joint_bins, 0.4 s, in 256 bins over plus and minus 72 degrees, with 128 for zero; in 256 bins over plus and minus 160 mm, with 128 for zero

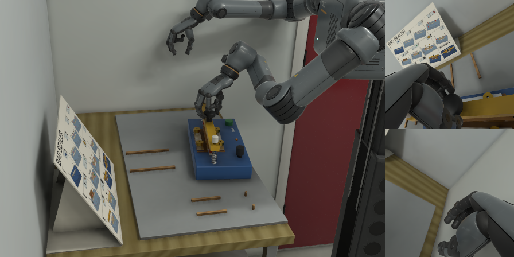R joints 4 70 -7 115 52 -63 31, 559 -402 282, 0 0 -100, 100 -1 0, 34, tips 16 22 124, 26 72 125, 6 72 125, -13 40 67. L joints 45 12 -76 99 11 -109 111, 464 -77 170, 0 0 -100, -88 -47 0, 41, tips 17 -18 124, 26 -76 125, 6 -75 125, -13 -40 66. Torso joints 852. Base. Camera 591 1430 840, -4 -90 -44, -100 3 3

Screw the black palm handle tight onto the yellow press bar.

128 128 128 128 128 128 128 91 128 128 128 128 128 128 128 128 128 128 128 128 131 146 122 144 129 156 99 54 129 121 126 128 131 127 128 131 126 128 128 126 128 128 128 128
